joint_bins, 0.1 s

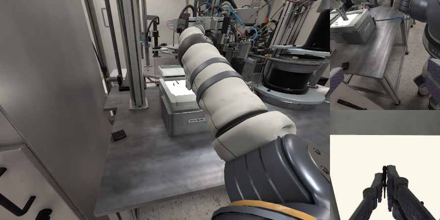R joints 139 35 -86 37 61 -94 -28, 346 -662 158, 4 -3 -100, 71 71 0, 5. L joints 156 54 67 104 -9 -71 95, 317 80 298, -28 -81 -51, -85 45 -25, 120. Torso joints 388. Camera 108 -74 391, 47 -71 -52, -83 -55 0

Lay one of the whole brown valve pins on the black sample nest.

132 127 137 129 117 132 130 1 127 128 128 128 128 128 127 255 129
